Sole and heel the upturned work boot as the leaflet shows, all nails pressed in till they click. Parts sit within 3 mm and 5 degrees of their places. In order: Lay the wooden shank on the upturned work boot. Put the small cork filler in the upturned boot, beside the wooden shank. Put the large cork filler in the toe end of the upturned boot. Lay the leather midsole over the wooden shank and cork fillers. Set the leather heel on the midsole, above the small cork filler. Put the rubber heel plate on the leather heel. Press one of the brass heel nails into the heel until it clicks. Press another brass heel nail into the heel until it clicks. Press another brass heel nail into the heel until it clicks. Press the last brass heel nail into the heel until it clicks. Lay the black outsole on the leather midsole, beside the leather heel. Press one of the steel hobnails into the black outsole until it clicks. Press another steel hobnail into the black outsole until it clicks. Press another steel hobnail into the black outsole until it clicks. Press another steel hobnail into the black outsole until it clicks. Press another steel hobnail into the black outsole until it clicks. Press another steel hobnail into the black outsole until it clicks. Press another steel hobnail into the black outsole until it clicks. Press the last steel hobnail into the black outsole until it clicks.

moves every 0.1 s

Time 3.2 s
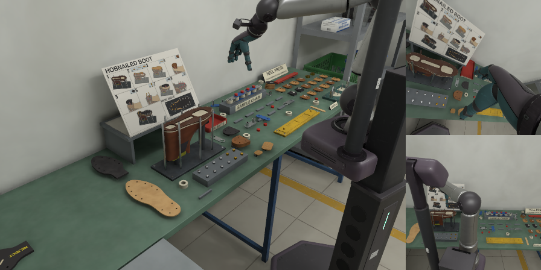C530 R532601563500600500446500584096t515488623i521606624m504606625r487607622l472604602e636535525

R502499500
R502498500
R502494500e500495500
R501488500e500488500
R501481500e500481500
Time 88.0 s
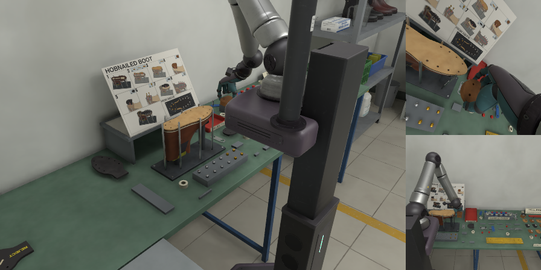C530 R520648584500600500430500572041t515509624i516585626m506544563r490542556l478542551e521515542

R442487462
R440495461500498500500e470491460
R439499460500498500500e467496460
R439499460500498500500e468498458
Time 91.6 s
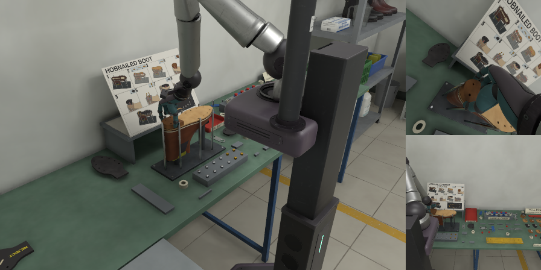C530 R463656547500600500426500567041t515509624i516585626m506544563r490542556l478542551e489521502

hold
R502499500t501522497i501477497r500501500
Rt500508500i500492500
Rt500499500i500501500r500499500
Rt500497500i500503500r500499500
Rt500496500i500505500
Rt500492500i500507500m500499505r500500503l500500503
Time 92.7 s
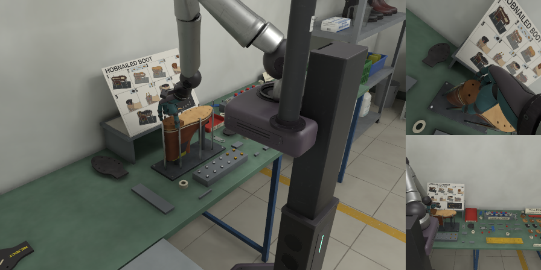C530 R464656547500600500426500567053t515500624i515593626m506544572r490540564l479539557e489521502

R507474506t500497500i500503500r500500502l500500502
R517464518r500500502
R529462531
R539467543e546471536
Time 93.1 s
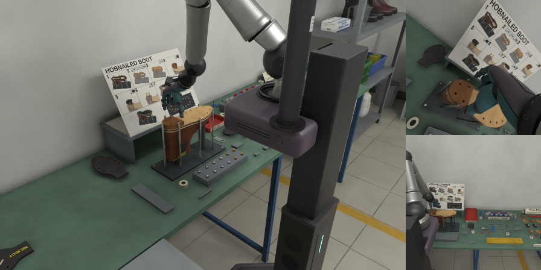C530 R469645554500600500426500567057t515497624i515596626m506544574r490540566l478539559e498512506

R545475549l500500501e546478543
R547485553e543487546
R549492554e541495549
R550497555e540501548
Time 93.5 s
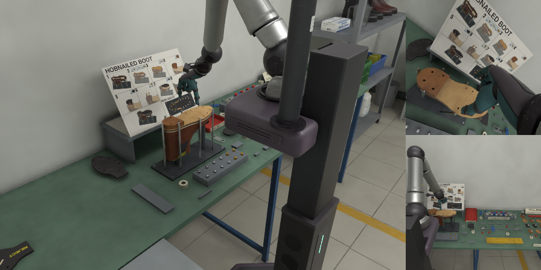C530 R484640571500600500426500567058t515497624i515596626m506544574r490540566l478539560e512507521

R550500555e539504546
R550507554e534511546
R549515553e527519546
R545527549
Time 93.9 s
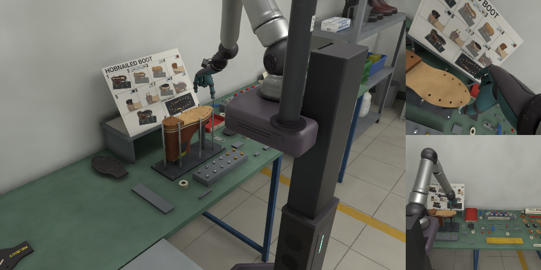C530 R499643590500600500426500567058t515497624i515596626m506544574r490540566l478539560e524509537

R542537545
R537547539
R534553536
R531557533500499500500
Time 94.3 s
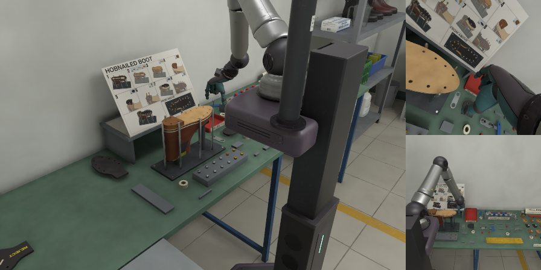C530 R511658604500600500426500567058t515497624i515596626m506544574r490540566l478539560e527523553

R530558532
R529559531
R529559531
R529558531
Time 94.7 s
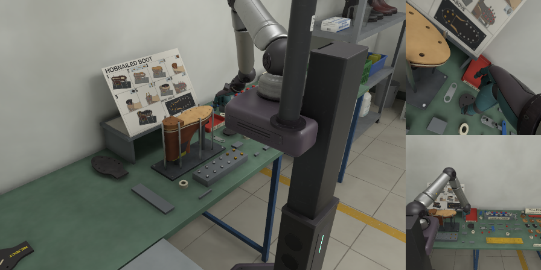C530 R521678615500600499425501566058t515497624i515596626m506544574r490540566l478539560e531543566

R528555530
R523545524
R517533518
R510519510
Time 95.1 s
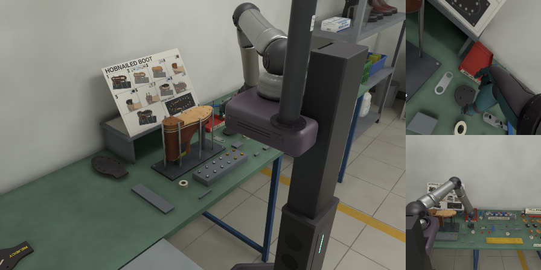C530 R528693623500600499425501566058t515497624i515596626m506544574r490540566l478539560e537561572

hold
hold
hold
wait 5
R499499498
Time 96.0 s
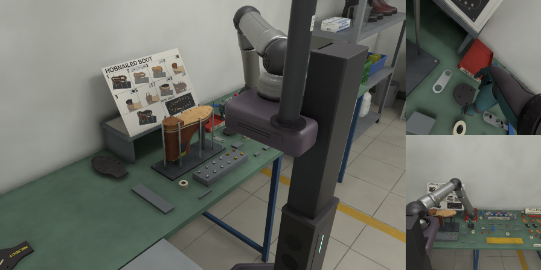C530 R528694624500600500425500566058t515497624i515596626m506544574r490540566l478539560e538563573

hold
hold
hold
R500508499
R499517499
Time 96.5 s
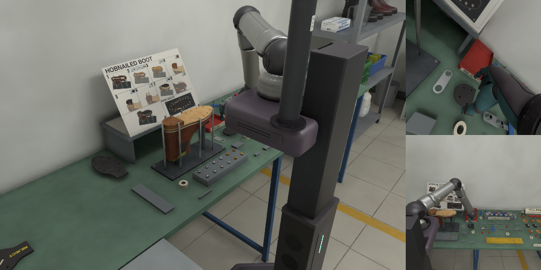C530 R528695624500600500425500566058t515497624i515596626m506544574r490540566l478539560e538563573

R499527499
R499531499
R500527499
R500521499
